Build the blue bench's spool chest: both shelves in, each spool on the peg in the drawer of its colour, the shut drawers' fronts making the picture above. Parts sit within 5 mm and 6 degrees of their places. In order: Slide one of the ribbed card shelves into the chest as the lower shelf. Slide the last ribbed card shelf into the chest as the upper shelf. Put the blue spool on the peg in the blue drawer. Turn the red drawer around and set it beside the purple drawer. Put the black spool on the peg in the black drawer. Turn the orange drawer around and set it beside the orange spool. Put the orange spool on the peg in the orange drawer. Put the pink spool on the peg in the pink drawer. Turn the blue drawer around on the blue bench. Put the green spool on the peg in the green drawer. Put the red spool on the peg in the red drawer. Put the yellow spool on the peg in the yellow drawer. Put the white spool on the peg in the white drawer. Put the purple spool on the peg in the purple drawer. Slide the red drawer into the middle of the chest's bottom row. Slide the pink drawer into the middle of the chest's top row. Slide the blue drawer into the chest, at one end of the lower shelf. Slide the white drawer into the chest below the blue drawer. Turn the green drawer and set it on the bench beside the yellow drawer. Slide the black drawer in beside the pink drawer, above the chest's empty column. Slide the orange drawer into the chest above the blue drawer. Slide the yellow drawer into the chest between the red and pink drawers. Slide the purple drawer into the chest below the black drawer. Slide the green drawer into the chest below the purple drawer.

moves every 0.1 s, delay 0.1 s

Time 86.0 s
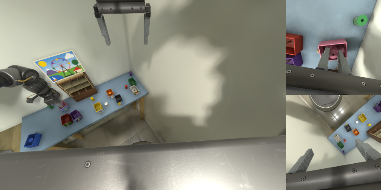C557 R492543332500600500400500495110e546467283 L354660336497600495451503587021e359558288

L500505501
hold
hold
hold
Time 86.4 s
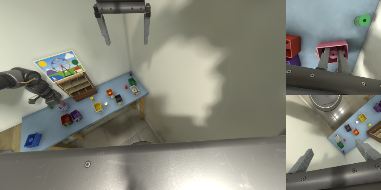C557 R492543332500600500400500495110e545467282 L354662336497600495451503587021e359559289

L501500499500500500507
hold
hold
L500499500
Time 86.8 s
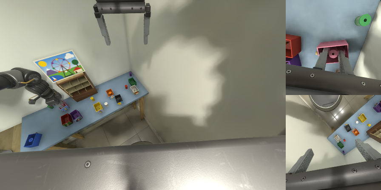C557 R492543332500600500400500495110e545467282 L354662336497600495451503587028e359559289

hold
hold
L500500500
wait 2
L500496500
L500491500501500499500
L501483500503500498500
L500476497504498498503
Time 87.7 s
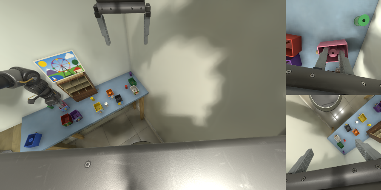C557 R492543332500600500400500495110e545467282 L354660336498600495451503587028e359558288

L497476490504493498500
L494480480503488498505
L490489468502480499500
L486496458501474500506
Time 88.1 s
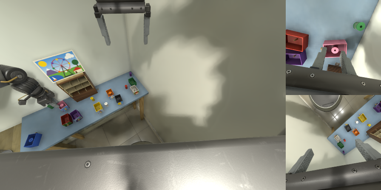C557 R492543332500600500400500495110e545467282 L352651332501600501443500582036e352553277

L485501452500471500500
L484502449499469500506
L484503449499469500500
L484503449499469500505
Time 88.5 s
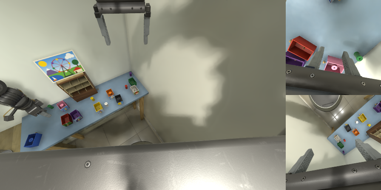C557 R492543332500600500400500495110e546467283 L346650312500600502414499551048e346553257

L483503449500469500500
L484503451500470499505
L485503453499472500500e502501459
L488502460499476500500e503501465
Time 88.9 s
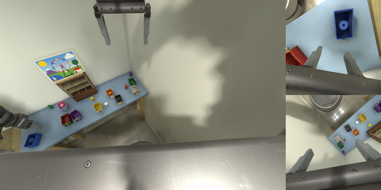C557 R492543332500600500400500495110e546467282 L338651288500600501400500502058e344553232

L492501473500483500500e502502476
L495501484500489500500
L498501493
hold
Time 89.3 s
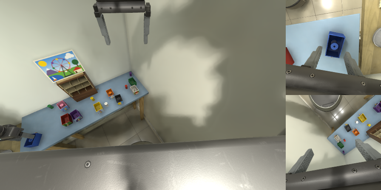C557 R492543332500600500400500495110e545467283 L334652277500600501402500479058e344553225

L500499500
hold
hold
hold
L500505500
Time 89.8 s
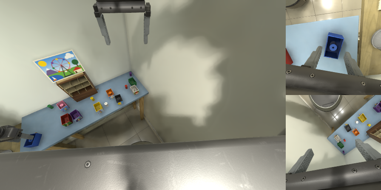C557 R492543332500600500400500495110e545467282 L334652277500600500402500479058e344553225

L500512500499500500500
L500518500
L500521499
L501518500
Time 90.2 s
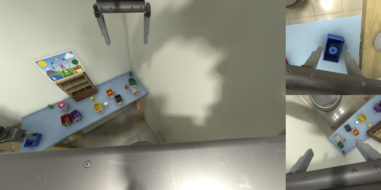C557 R492543332500600500400500495110e545467282 L334658277500600499402500479058e344553227

L501511500500500500485
L501506500
hold
hold
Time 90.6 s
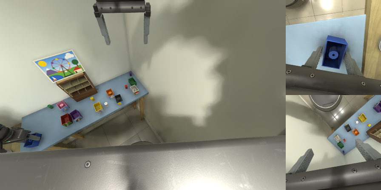C557 R492543332500600500400500495110e545467282 L334662277500600499402500479046e344554231

hold
hold
L500500500500500500496
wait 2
L500496500
L500492500500501500500
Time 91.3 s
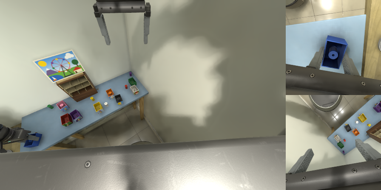C557 R492543332500600500400500495110e545467282 L334662277500600499402500479045e344554231

L501489500500505500500
L502487502500511500500
L503489503500518500500
L504493504500524500500
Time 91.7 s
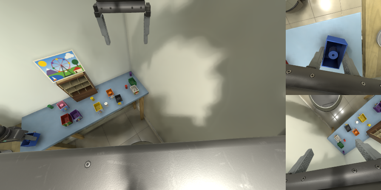C557 R492543332500600500400500495110e545467282 L335657278500600500400500491045e344553229

L505497504500529500500
L505499504500531500500
L505500504500532500500
L506500504500532500500
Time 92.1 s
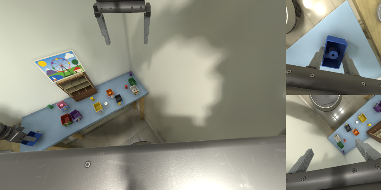C557 R492543332500600500400500495110e546467282 L337656279500600500408500540045e344553230

L506500504500532500500
L505499504500532500500
L505499505500532500500
L506500504500532500500
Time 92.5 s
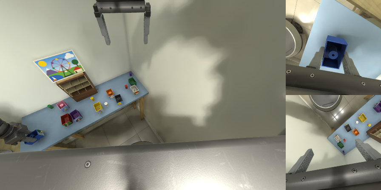C557 R492543332500600500400500495110e545467282 L339656281499600500437500578045e344553231

L506500504500532500500
L505500504500532500500
L505500504500532500500
L505499504500531499500
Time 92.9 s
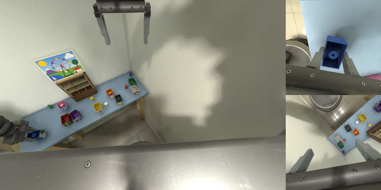C557 R492543332500600500400500495110e545467282 L342657283500600500480500598045e344553233

L505499504500531499500
L505500504500532500500
L505500505500532500500
L505499505500531500500
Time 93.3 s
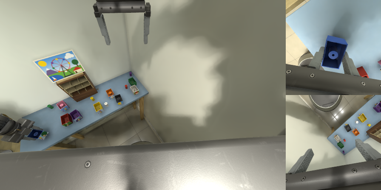C557 R492543332500600500400500495110e546467282 L343656285500600500522500598045e344553234

L506500504500532500500
L506500503500532500500
L505501504500530500500
L505502504500528500500
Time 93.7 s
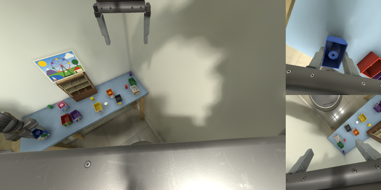C557 R492543332500600500400500495110e545467282 L346657287500600500568500573045e344553236

L504505503500522500500
L503507502500516500500
L501508501500509500500
L500506500
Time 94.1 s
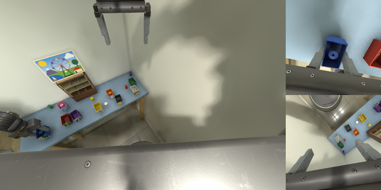C557 R492543332500600500400500495110e545467282 L347659287500600500584500555045e344554238

L500503499500501500500
hold
hold
L501502501
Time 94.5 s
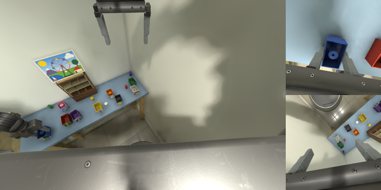C557 R492543332500600500400500495110e546467282 L347660287500600500585500553045e344554239

L501504501
L501505501
L500504500
hold
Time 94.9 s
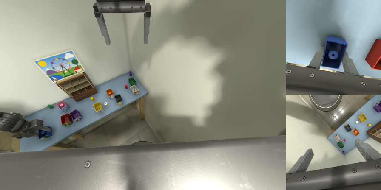C557 R492543332500600500400500495110e546467282 L347662288500600500585500553045e344555240

hold
hold
L500500500500500500514
hold
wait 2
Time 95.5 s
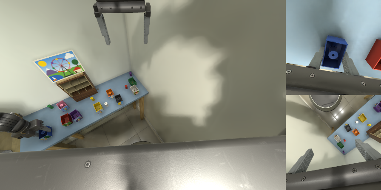C557 R492543332500600500400500495110e545467282 L347662288500600500585500553048e344555240

hold
hold
L500496500
L500491500
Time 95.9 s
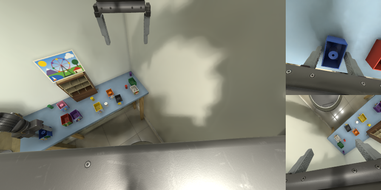C557 R492543332500600500400500495110e546467282 L347662288500600500585500553059e344555240

L500484501
L499479504501499501497
L496480513504496502500
L492484523506493504500
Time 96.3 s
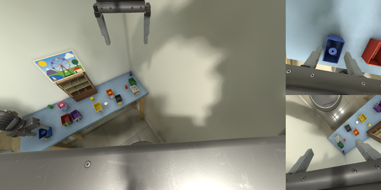C557 R492543332500600500400500495110e545467282 L346654290499600503583500555056e344553237

L487491535509489507494
L484497544511487510489
L481500548512485512500
L481500549513485513495
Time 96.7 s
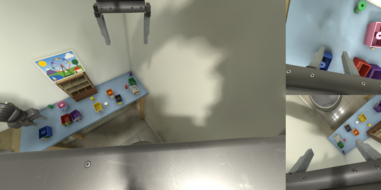C557 R492543332500600500400500495110e546467282 L340652308484597516572500570045e344554244

L480500549512485514500
L480500549511485514495
L482500544510486513500e508509538
L485500537508488512500
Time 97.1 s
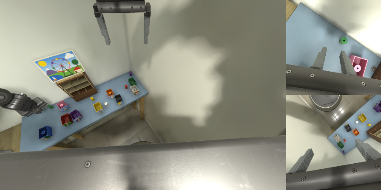C557 R492543332500600500400500495110e546467282 L332652328461589525555500584035e346559258

L489499526505492509500
L493500515503495506500
L497499506502497503500
hold
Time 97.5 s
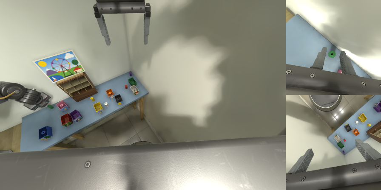C557 R492543332500600500400500495110e545467282 L328652336451583526547500588035e349561265

L500500500
hold
L500501500
L500505500
L499511499499500501500
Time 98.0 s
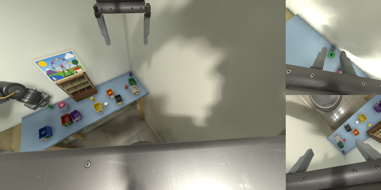C557 R492543332500600500400500495110e545467282 L328652336451583526547500588035e349562266

L499518499
L500521500
L500518500
L500512500500500501484
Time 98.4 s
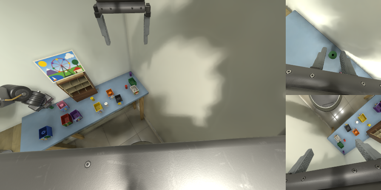C557 R492543332500600500400500495110e545467282 L328659336450583525547501588035e350564268

L501505500
L501502500
hold
hold
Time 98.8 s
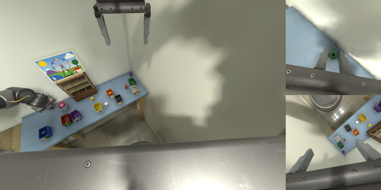C557 R492543332500600500400500495110e545467282 L328663336449582525547501588022e351566270

hold
L500500500500500499497
hold
hold
L500496500
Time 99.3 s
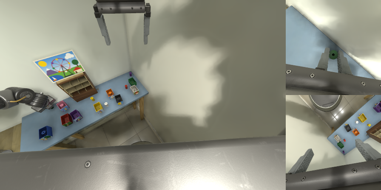C557 R492543332500600500400500495110e545467282 L328663336450583525547501588021e351566270

L501491500
L503484500500501501500
L506478500500502500500
L515477499500506500500
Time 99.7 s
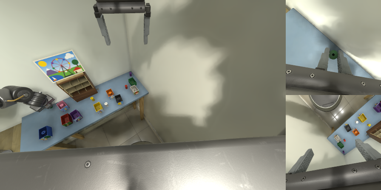C557 R492543332500600500400500495110e546467282 L329658336450583526548501588021e350563267

L526480498500510500500
L539485499500514500500
L548491499500516500500
L553494498500518500500
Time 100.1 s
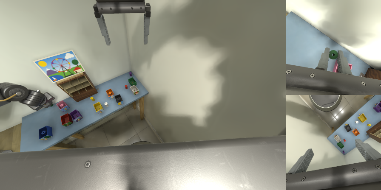C557 R492543332500600500400500495110e546467283 L342650335455583534562501579021e348561263

L554494498500519500500e500497500
L554494498500519499500
L554495499500519499500
L553496503500519500500
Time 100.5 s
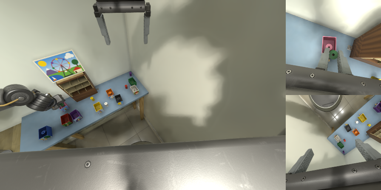C557 R492543332500600500400500495110e545467282 L365647334466583545581501559021e348560264

L552497509500519500500
L551498517500519499500
L550499523500519499500e510504527
L548499527500519499500
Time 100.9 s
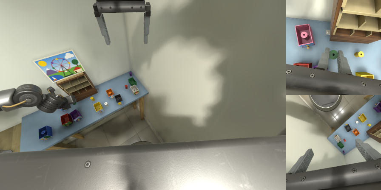C557 R492543332500600500400500495110e545467282 L385646338479583552593501537021e350562270

L547499529500520500500
L547500528500519500500
L547500528500519500500
L548500528500519500500
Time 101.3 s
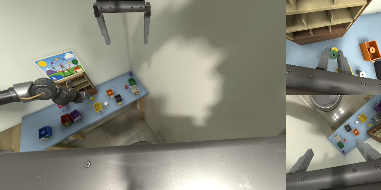C557 R492543332500600500400500495110e545467282 L405646349494583556600501509021e356564283

L547499528500519499500e522502530
L547499528500519499500
L546499528500519500500
L547500528500519500500
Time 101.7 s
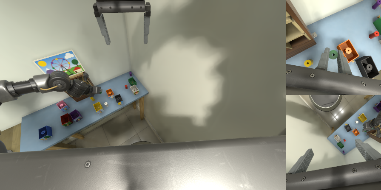C557 R492543332500600500400500495110e545467282 L426646361511583555598500480021e366566296

L547499528500519500500
L547500528500519500500
L547501527500519500500
L545503527500519499500e534500526
